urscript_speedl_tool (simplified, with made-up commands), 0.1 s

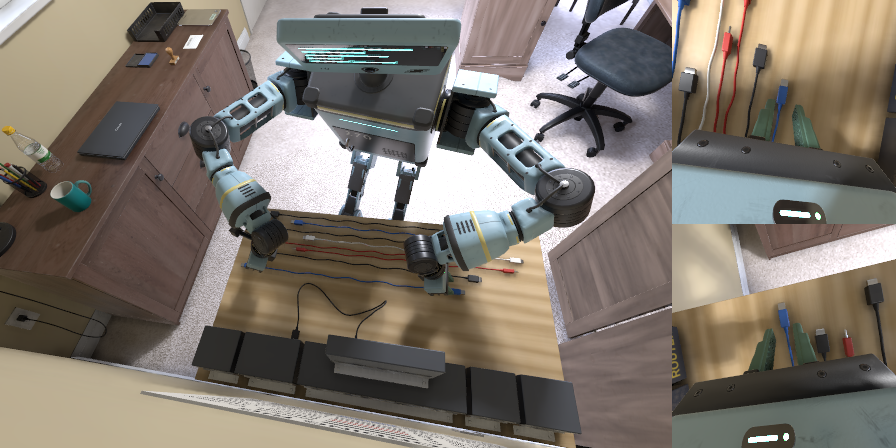R -329 874 390, -50 87 7, 15 0 99, 26. L 244 874 293, 50 86 -9, -18 0 -98, 26. Base. Camera 932, -7 86 50, 100 8 0

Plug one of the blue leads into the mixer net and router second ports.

right: speedl(in_tool([-0.002, 0.005, -0.005, 0.00, 0.00, 0.00]), a=5)
right: rq_move(195)
left: speedl(in_tool([0.000, 0.000, 0.000, 0.00, 0.00, 0.00]), a=5)
left: rq_move(195)
set_base([0.000, 0.000, 0.00])
